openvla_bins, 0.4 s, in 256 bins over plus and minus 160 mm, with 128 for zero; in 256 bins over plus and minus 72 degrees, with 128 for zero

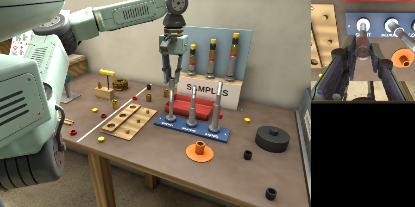R 59 -93 786, 0 88 47, 90 20 -39, 22. Base. Camera 1236, -1 -88 -47

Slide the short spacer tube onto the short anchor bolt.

128 163 146 128 128 128 0 128 128 128
